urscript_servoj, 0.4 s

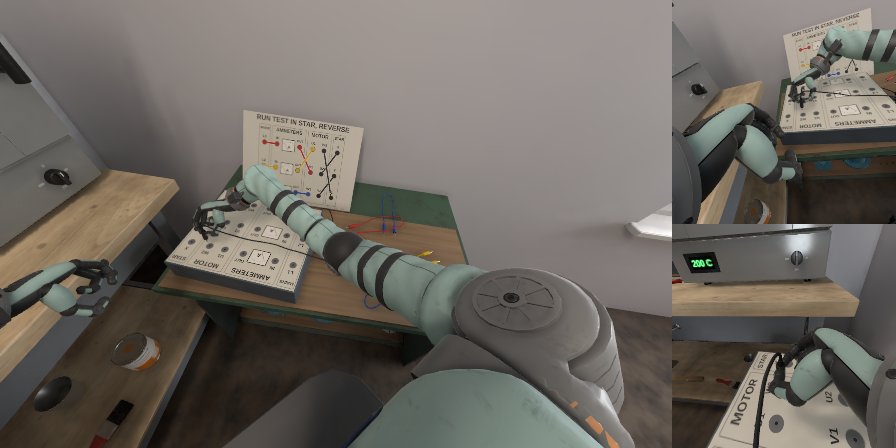R joints 58 11 -6 52 94 -86 18, 607 -12 131, -41 61 -68, 83 55 -1, 1, tips 15 28 90, 16 47 92, 6 38 52. L joints 35 38 -10 122 91 -102 70, 469 133 224, -15 -45 -88, -95 31 0, 12, tips 14 -22 90, 14 -57 92, 6 -37 62. Torso joints 217. Base. Head -36 41. Camera 144 -48 612, 50 -44 -75, -57 -81 9
servoj([1.0145, 0.1938, -0.1106, 0.9103, 1.6451, -1.5082, 0.3208]) # right
rq_move(250) # right
set_thumb([0.015, 0.028, 0.090]) # right
set_index([0.016, 0.047, 0.092]) # right
set_middle([0.006, 0.038, 0.052]) # right
servoj([0.6182, 0.6698, -0.1668, 2.1292, 1.5895, -1.7780, 1.2270]) # left
rq_move(218) # left
set_thumb([0.014, -0.022, 0.090]) # left
set_index([0.014, -0.057, 0.092]) # left
set_middle([0.006, -0.037, 0.062]) # left
set_torso([0.217])
set_base([0.000, 0.000, 0.0000])
set_head([-0.6203, 0.7184])

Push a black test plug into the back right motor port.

servoj([1.0256, 0.1774, -0.0995, 0.8488, 1.6420, -1.4726, 0.2699]) # right
rq_move(255) # right
set_thumb([0.016, 0.036, 0.086]) # right
set_index([0.016, 0.041, 0.089]) # right
servoj([0.6202, 0.6716, -0.1660, 2.1305, 1.5926, -1.7792, 1.2297]) # left
rq_move(219) # left
set_thumb([0.014, -0.023, 0.090]) # left
set_index([0.014, -0.057, 0.091]) # left
set_middle([0.005, -0.037, 0.062]) # left
set_head([-0.6190, 0.7180])
